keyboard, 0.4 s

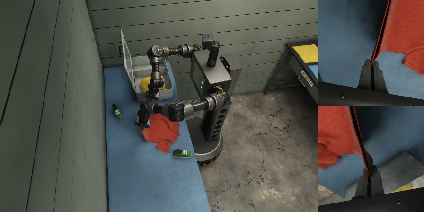R -56 1601 1267, -7 98 20, -97 -11 21, 3. L -126 1601 982, -11 99 3, 96 12 -24, 2. Base. Camera 1772, 0 80 60, 100 0 0

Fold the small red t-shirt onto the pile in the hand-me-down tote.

R> a38 f39 w9 i2 q1 j4 z3 L> a37 f39 w9 i1 j4 x2
